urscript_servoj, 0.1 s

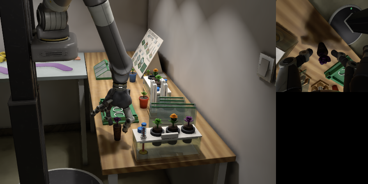R joints 73 52 26 126 -71 26 -128, 315 -283 79, -4 5 -100, -63 77 7, 60, tips 0 -43 176, 30 125 157, 0 41 178, -30 125 157. Torso joints 900. Base. Camera 132 -1495 734, 20 90 -38, 98 -21 2
servoj([1.2723, 0.9003, 0.4514, 2.1909, -1.2435, 0.4513, -2.2298])
rq_move(154)
set_thumb([0.000, -0.043, 0.176])
set_index([0.030, 0.125, 0.157])
set_middle([0.000, 0.041, 0.178])
set_ring([-0.030, 0.125, 0.157])
set_torso([0.900])
set_base([0.000, 0.000, 0.0000])

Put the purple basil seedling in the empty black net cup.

servoj([1.2709, 0.9006, 0.4495, 2.1910, -1.2455, 0.4489, -2.2273])
rq_move(163)
set_thumb([0.000, -0.039, 0.176])
set_index([0.030, 0.124, 0.157])
set_middle([0.000, 0.036, 0.178])
set_ring([-0.030, 0.124, 0.157])
set_base([0.000, 0.000, -0.0003])
